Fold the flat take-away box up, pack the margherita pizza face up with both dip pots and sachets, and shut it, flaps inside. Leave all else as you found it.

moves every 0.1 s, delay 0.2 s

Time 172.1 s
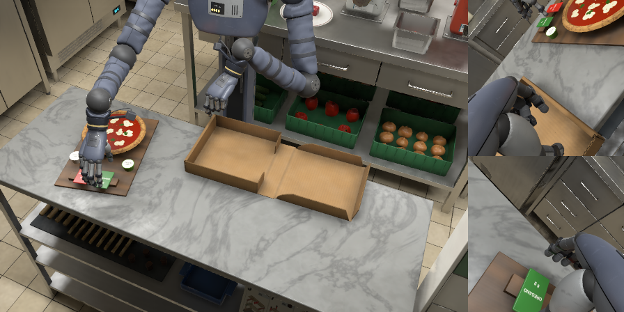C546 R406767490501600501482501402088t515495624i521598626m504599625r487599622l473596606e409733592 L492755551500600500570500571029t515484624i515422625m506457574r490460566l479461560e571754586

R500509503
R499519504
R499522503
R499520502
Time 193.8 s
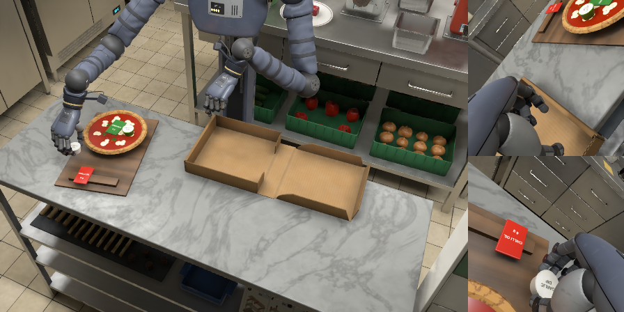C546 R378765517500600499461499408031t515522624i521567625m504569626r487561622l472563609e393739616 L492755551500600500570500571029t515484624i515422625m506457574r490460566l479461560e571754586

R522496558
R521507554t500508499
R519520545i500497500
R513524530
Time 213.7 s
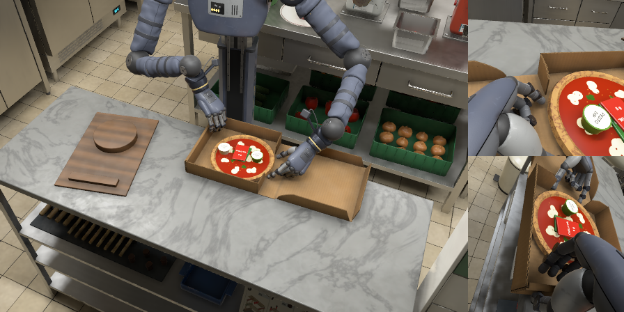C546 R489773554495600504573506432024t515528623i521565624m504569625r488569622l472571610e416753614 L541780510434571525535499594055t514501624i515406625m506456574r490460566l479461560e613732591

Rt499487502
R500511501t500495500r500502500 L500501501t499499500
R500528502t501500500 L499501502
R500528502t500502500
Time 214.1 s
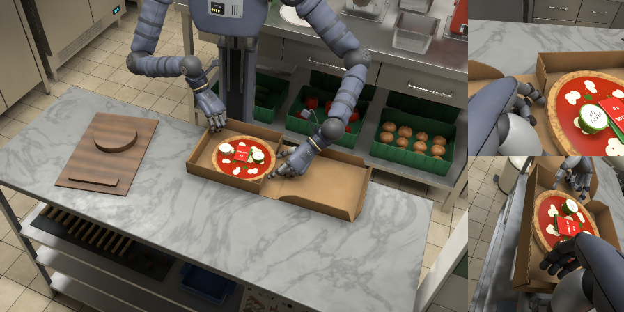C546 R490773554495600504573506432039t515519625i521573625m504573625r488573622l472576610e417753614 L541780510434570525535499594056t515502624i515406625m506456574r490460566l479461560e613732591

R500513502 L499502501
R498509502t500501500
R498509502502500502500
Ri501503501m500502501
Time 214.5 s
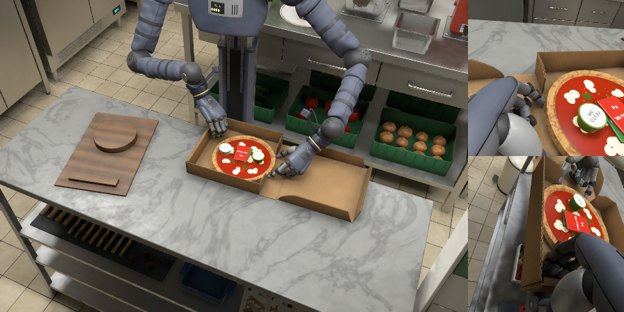C546 R490780554497600502573504432037t515520625i521571625m504572625r488574622l472576610e416754618 L541780510434571525535499594055t515501624i515405625m506456574r490460566l479461560e613732591

L499501500499500500500
Ri501504501 L499501499
Rm500503501 L499502498
Ri501505502 L497502499500501500500
L494501501
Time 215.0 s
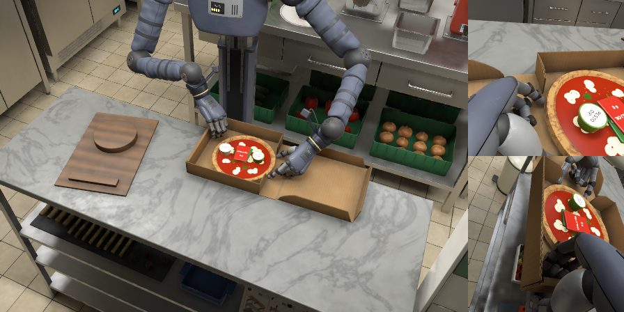C546 R490780554497600502573504432036t515520625i521571625m504572625r488574622l472576610e416754618 L541780510434571525535500594055t516501624i515405625m506456574r490460566l479461560e613732591

L491501502t498498500
Ri501506501 L490501503
L490502503
Ri501507501 L488503504t502497501
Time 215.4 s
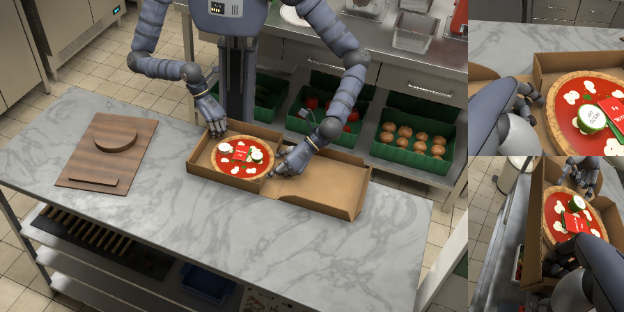C546 R490780554497600502573504432037t515520625i521571625m504573625r488574622l472576610e416754618 L539780510434571525536500593057t513502624i515405625m506456574r490460566l479461560e613732591

L489504505t504496501i500501500
Ri501508502 Lt507495502
L492506504t510495502
Ri501509502 Lt512495502
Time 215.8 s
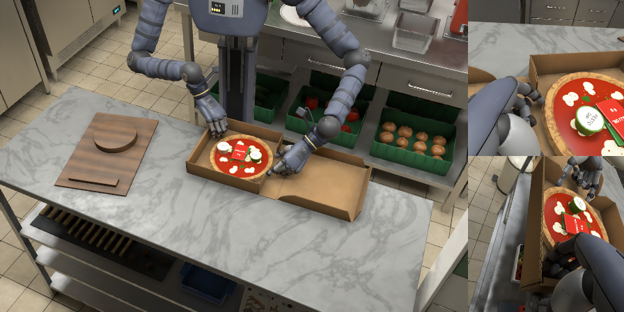C546 R490780554497600502573504432037t515520625i521571625m504573625r488574622l472576610e416754618 L538779511435571526536499593057t507503623i515405625m506456574r490460566l479461560e613732590

Rm500502501 Lt513494502
Ri502510501 L496505502t514494502i501502501
L501504500t515493502
Ri502511501 L505502498t507497501
Lt502498500i500501500
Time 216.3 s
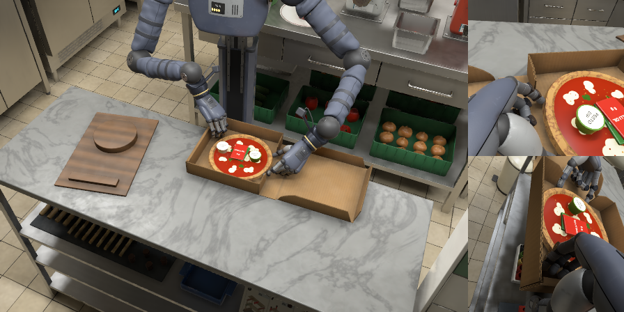C546 R490779554497600502573504432038t515520625i521572625m504574626r488574622l472576610e416754618 L537780511435571527537499593053t518499625i515406625m506456574r490460566l479461560e613732590

L501500498t496502499i500499499
Rm499499501 L497500499t494503499
Ri501510501m499499500 L496501501t494504499
L495501501
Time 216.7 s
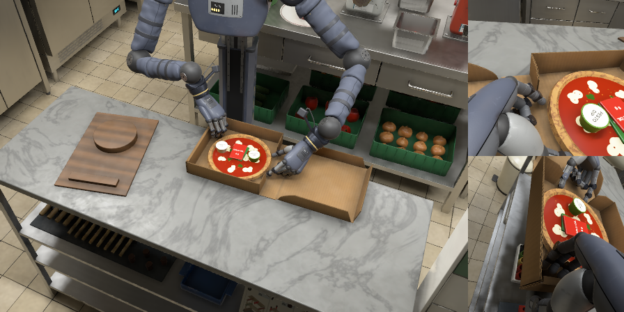C546 R490779554497600502573504432038t515520625i521572625m504575625r488574622l472576610e416754618 L538780511434571526536500593051t520498625i515407625m506456574r490460566l479461560e613732591

L496501500
Rm500499500
hold
Rm500499500
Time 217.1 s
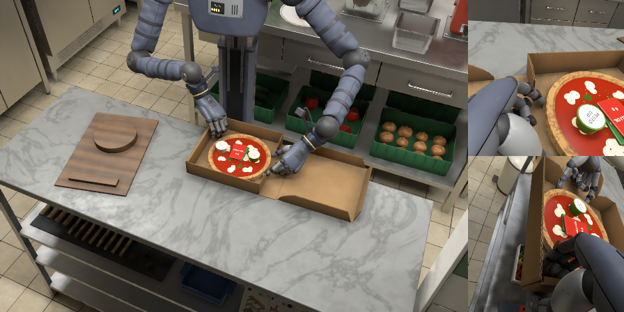C546 R490779554497600502573504432038t515520625i521574625m504574625r488574622l472576610e416754618 L537780511434571525536500593055t515501624i515406625m506456574r490460566l479461560e613733591

Lt500498500i499503501
Rm500498500 L509487497t500494500i500507500
L525467493
L535459495494503498500t500494500
L534465502486509495500t500495500i500503500
Ri500508501 L529477508480514493500t501488500i501512500m500500498r500500499l500500499
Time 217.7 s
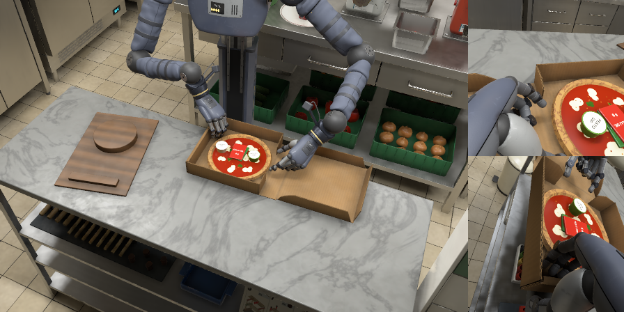C546 R490780554497600502573504432038t515520625i521574625m504573625r488574622l472576610e416754618 L544770510435572525536501593046t515496624i515413625m506456575r490460566l479461560e616729591

Rm501500500 L524489512477516491500t500497500i500502500m500500499r499500500l501500500
Ri500507501m500501500 L521497513476517491500m500500501l501500500
L520500513476517491500m500500501r500500501l500500501
Rm500501500 L520501513475517491500t500502500e508495519
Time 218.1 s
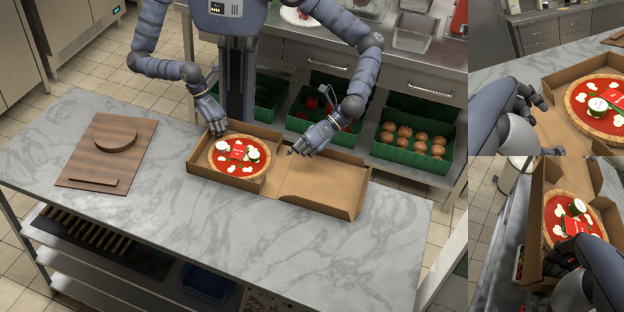C546 R490780554497600502573504432038t515520625i521574625m504572625r488574622l472576610e416754618 L556762514448585512556523579035t515488624i516419625m506456573r490460566l479461559e624721598

L519501513475517491500
Ri501507501 L519501513475517491500
L519502514475517490500
L519503514475517490500
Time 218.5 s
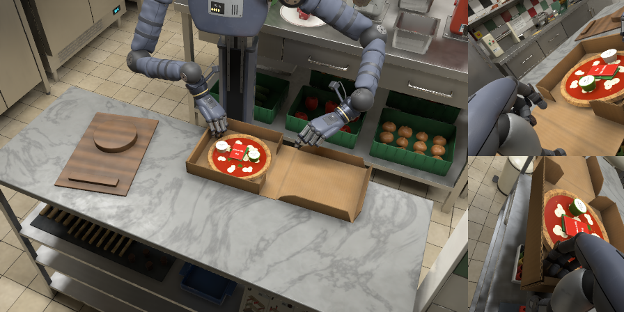C546 R490780554497600502573504432038t515520625i521574625m504573625r488574622l472576610e416754618 L566762519460591489578539549040t515491624i515415625m506456574r490460566l479461560e628719607

Ri501506501 L520503513475517490500
L520503513476517491500
L520504514476517491500
L520507513475516491500
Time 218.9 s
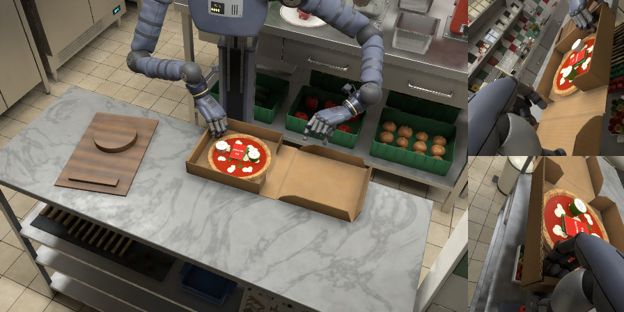C546 R490780554497600502573504432038t515520625i521574625m504573625r488574622l472576610e416754618 L575762525468587463591539512040t515491624i515415625m506456574r490460566l479461560e627723617

L520511512474516491500e492512519
L518523510475514492500e488516516
L515538506476511494500e481524512
L508552502480506498500e474530506
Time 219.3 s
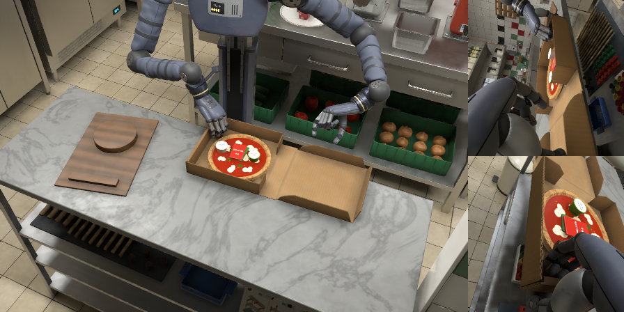C546 R490780554497600502573504432038t515520625i521574625m504573625r488574622l472576610e416754618 L584765530466572439594524476040t515491624i515415625m506456574r490460566l479461560e624728627

Ri500505502 L502560498485501501500e470533497
L496547488490499502500e475526487
L491521476494499502500
L492504477497500501500
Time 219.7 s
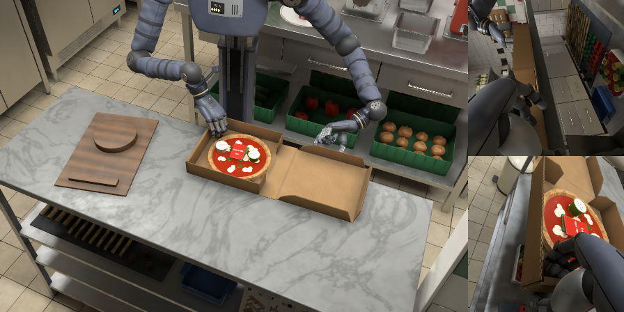C546 R490779554497600502573504432038t515520625i521573626m504573625r488574622l472576610e416754618 L586788530463553424592515465040t515491624i515415625m506456574r490460566l479461560e613741629

L496501489
Ri501506500
hold
hold
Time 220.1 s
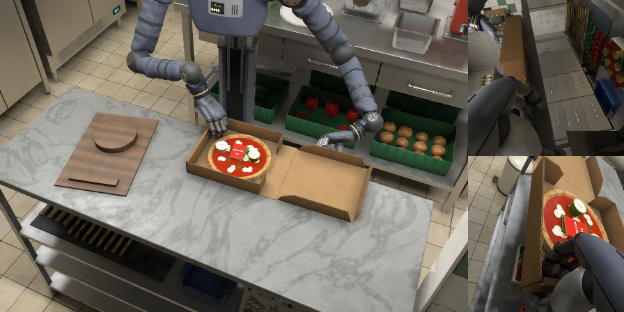C546 R490779554497600502573504432038t515520625i521573626m504573625r488574622l472576610e416754618 L583790523462549422592514464040t515491624i515415625m506456574r490460566l479461560e608745622

L500500499
L500498499
L500493499
L500487499500500501500
L499483500502500507500
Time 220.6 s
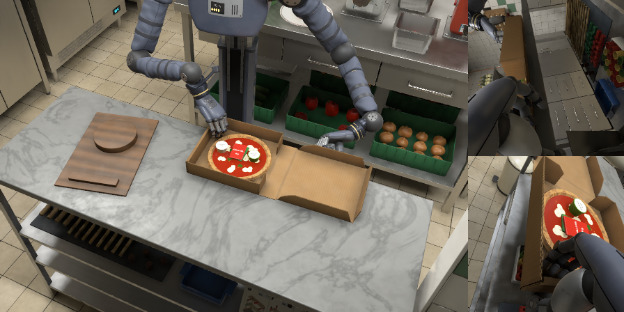C546 R490780554497600502573504432038t515520625i521574625m504573625r488574622l472576610e416754618 L584789523462549422592514464040t515491624i515415625m506456574r490460566l479461560e608745622

L497480501504499514500
L497480500505499517500
L495480500506500517500
L490478502509501519500i498499500e499501497
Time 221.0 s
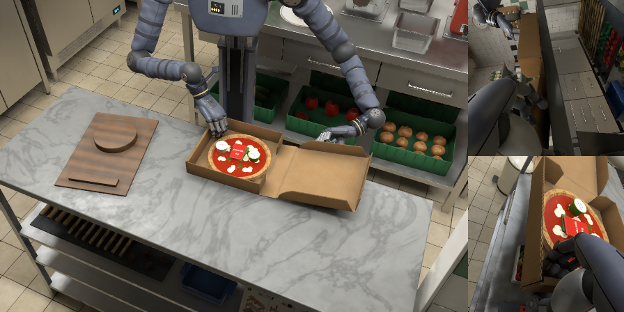C546 R490780554497600502573504432038t515520625i521574625m504573625r488574622l472576610e416754618 L583782524457548423590525465040t515491624i516416625m506456574r490460566l479461560e609745623

Ri500505502 L485478504512502521500e500501497
Rm499501501 L481479503515505519500i498497500
L478482501517509515500i498496500
Ri501505501 L476486500516510511500i499495500
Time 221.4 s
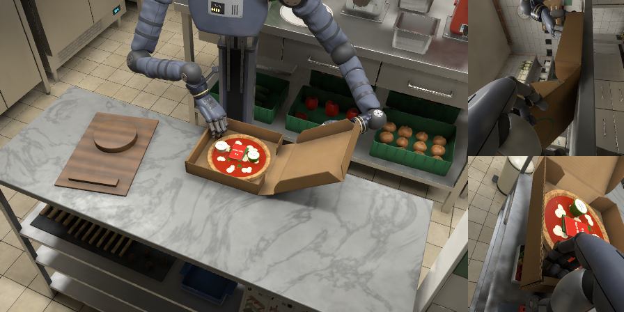C546 R490780554497600502573504432038t515520625i521574625m504573625r488574622l472576610e416754618 L578773525443543430579554470039t515491624i516418625m506456574r490460566l479461560e608746622

Rm500500499 L475490499513509508500i499495500
L475491499512509506500i499495500
L473492499512510506500
L466496498514513507500i500496500
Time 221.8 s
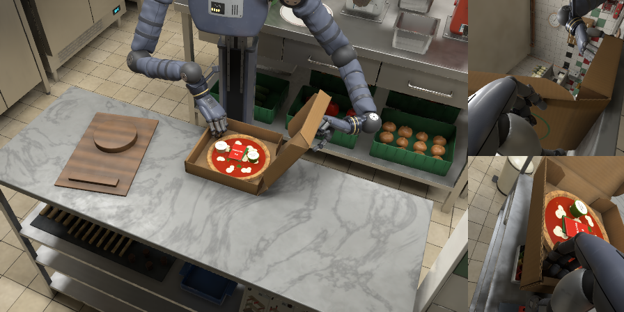C546 R490779554497600502573504432038t515520625i521573626m503573626r488574622l472576610e416754618 L568766527427546450563573475040t515491624i514416625m506456574r490460566l479461560e608745617

L460500496515516507500e488503468
L461502495513516503500
L468504496509513499500i501498500
L481504499504507498500i501498500
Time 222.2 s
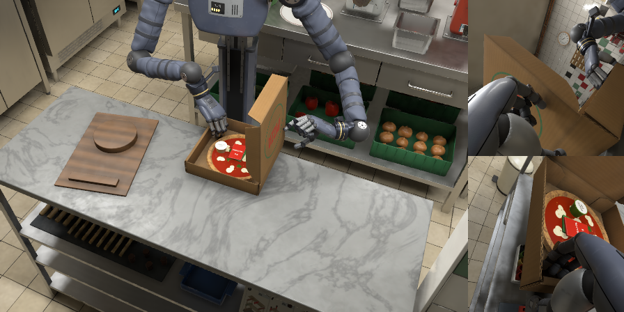C546 R490779554497600502573504432038t515520625i521573626m504574625r488574622l472576610e416754618 L553764527414546475550584480041t515491624i514414626m506456574r490460566l479461560e604746606

Li501499500
Li501500500
Ri501505500
R498505502501500501500t500495500i502510500m500504501r500505500l500505500 L499502499500500499500i502501500
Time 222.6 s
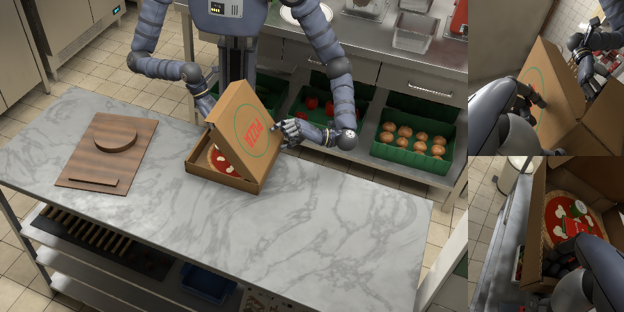C546 R490779554497600502573504432038t515520625i521573626m504574625r488574622l472576610e416754618 L544764527413548490549585481041t515491624i514413625m506456574r490460566l479461560e601747599

R497488502497501497500t500487500i502521499m500513500r500512500l500513500 L498501498500501497500
R494469502493501492500t500479500i502530498m501517501r500516501l500518497 L497501498499502496500
R487459503490500489500t500483500i499516499m501516500r500515500 L497500499499502495500i501503500
R477462506490499489500i498503500r500510499l500507497 L496501499499502495500i500504500
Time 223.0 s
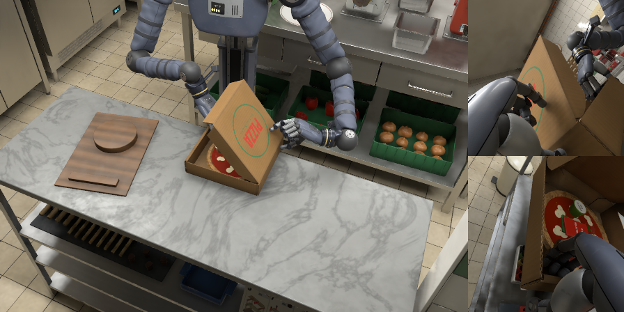C546 R490778555499600500573501431049t515516625i522583626m503578625r488578622l472582610e415754620 L544765527413549491550584481042t515491624i515412625m506456574r490460566l479461560e601747599

R464471507490497489500i498494501 L496501498499502495500i500505500
R459479506492496491500 L496501498499502493500
R471482499495497495500r500501500 L495501498498502489500i500505500
R487483492498497498500 L494502499497502485500
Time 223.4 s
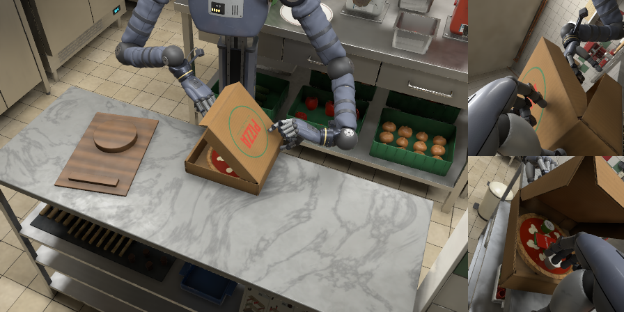C546 R481762556516598485572478435081t515499625i521597625m504594626r488594622l473592608e401750629 L543765526417555493555581478041t515491624i516413625m506456574r490460566l479461560e602745597

R495484489500497499500 L495503499497503483500
R495484488500497499500 L495504499498503483500e511486492
R494484489500497500500 L494503499498503483500i500502501
R494486491500497500500 L494502500498503484500
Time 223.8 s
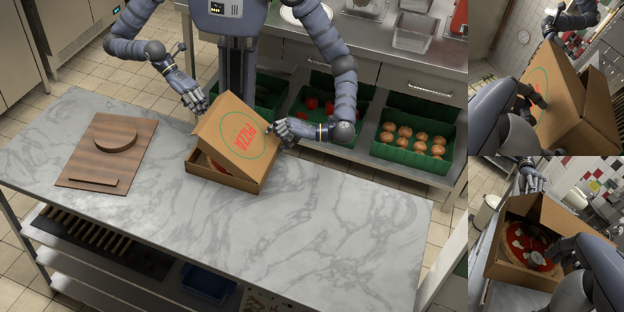C546 R473754554522596481574471439080t515499625i521595625m504594625r488595621l473592608e393744630 L541766526429570494569567472040t515491624i515416625m506456574r490460566l479461560e605742595

R497492495 L496501500499502491500i499501501
R499497498
hold
Li500500499
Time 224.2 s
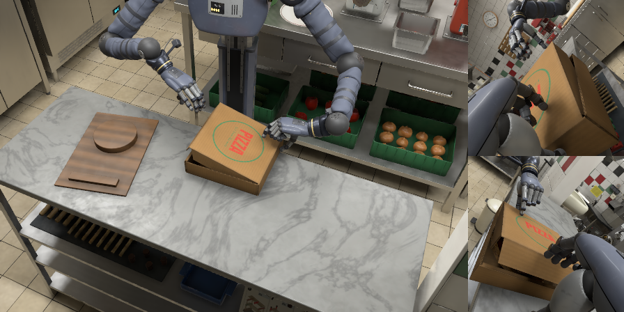C546 R471748550523596482576471442080t515499625i521595625m504594625r488595621l473592608e391740625 L539767526445584494580550468039t515491624i515417626m506456574r490460566l479461560e608737591

Li500499499
R504502497
R522506486502500503500 L500501500
R539510477505500506500 Li501499500
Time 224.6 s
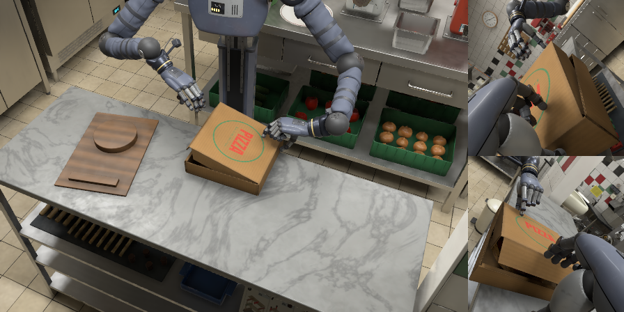C546 R471748550523596482576471442080t515499625i521595625m504594625r488595621l473592608e391740625 L539767526445583494580551468039t515491624i514417625m506456574r490460566l479461560e608737591

R547512473506500508500
R544512477506500509500 Li501499500
R525511488
R506510498
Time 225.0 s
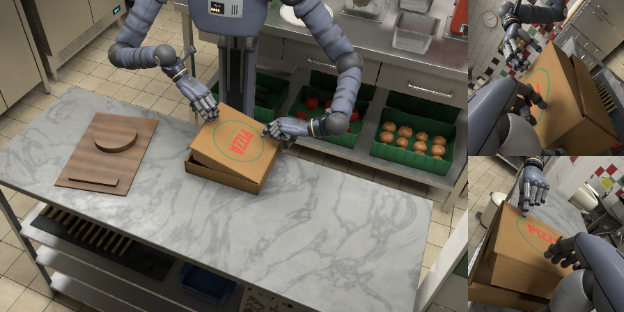C546 R485752542516598488578480441080t515499625i521595625m504594625r488595621l473592608e405743609 L539767526445583494580551468040t515491624i515415625m506456574r490460566l479461560e608737591

R498511502499500498500 Li500502501
R498511501498500497500
R500512500495500494500 Li500501500
R502511500494500492500m499500500
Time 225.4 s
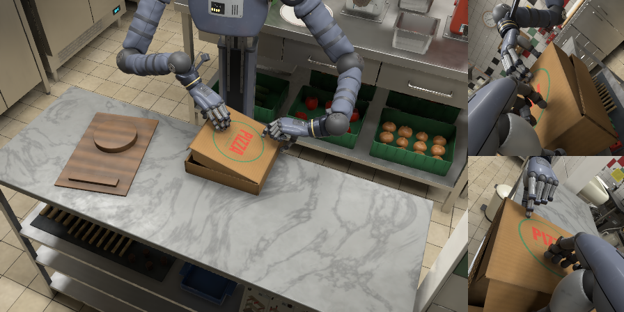C546 R491757539512599491579485440080t515499625i521595625m504594625r488595621l473592608e411744604 L539768526445583494580551468041t515491624i515415625m506456574r490460566l479461560e608737591

R505507499496500495500
R508504497498500498500
R510503496499500498500t501502500
R510503496500500499500
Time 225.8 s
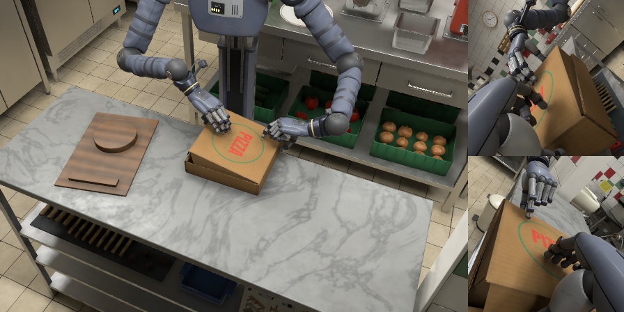C546 R492761538520597484577474442081t514498624i521595625m504594625r488595621l473592608e410747611 L539768526445583494580550468040t515491624i515416625m506456574r490460566l479461560e608737591

R505505498502500503500
R499505500504500505500t501504500
R498503501
Rt501504500m500499500
